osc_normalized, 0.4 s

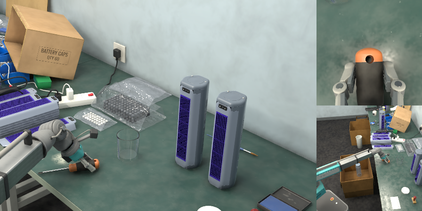R 866 -393 17, 25 -57 -78, -96 -27 -10, 31. Camera -524 -591 990, 88 -1 -47, 1 -100 4

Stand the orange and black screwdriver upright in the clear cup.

[0.002, -0.001, 0.144, 0.000, 0.000, 0.000, 1.00]
